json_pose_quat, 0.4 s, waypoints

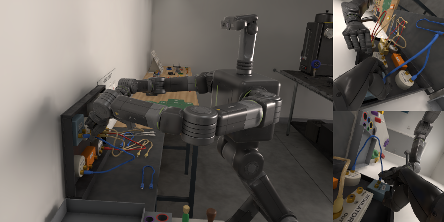R 579 -25 1134, 88 31 -37, -34 94 0, 9, tips 17 30 107, 18 65 108, 6 43 75, -10 40 67, -21 39 60. L 609 66 1075, 50 -14 -85, 26 97 -1, 0, tips 19 -39 104, 19 -54 105, 7 -45 63, -10 -43 56, -22 -41 51. Base. Camera 585 1120 1513, -23 -93 -29, -97 22 4
{"right": {"position": [0.579, -0.025, 1.134], "rotation": [0.554, -0.141, 0.814, 0.097], "gripper": 0.009, "thumb": [0.017, 0.030, 0.107], "index": [0.018, 0.065, 0.108], "middle": [0.006, 0.043, 0.075], "ring": [-0.010, 0.040, 0.067], "little": [-0.021, 0.039, 0.060]}, "left": {"position": [0.609, 0.066, 1.075], "rotation": [0.267, 0.126, 0.955, -0.038], "gripper": 0.000, "thumb": [0.019, -0.039, 0.104], "index": [0.019, -0.054, 0.105], "middle": [0.007, -0.045, 0.063], "ring": [-0.010, -0.043, 0.056], "little": [-0.022, -0.041, 0.051]}, "base": [0.000, 0.000, 0.000]}

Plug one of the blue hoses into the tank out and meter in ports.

{"right": {"position": [0.578, -0.025, 1.135], "rotation": [0.554, -0.141, 0.815, 0.097], "thumb": [0.018, 0.029, 0.107]}, "left": {"position": [0.625, 0.065, 1.076], "rotation": [0.265, 0.123, 0.956, -0.034], "thumb": [0.020, -0.059, 0.092], "index": [0.023, -0.035, 0.093], "ring": [-0.011, -0.044, 0.055], "little": [-0.021, -0.041, 0.051]}, "base": [0.000, 0.000, 0.001]}
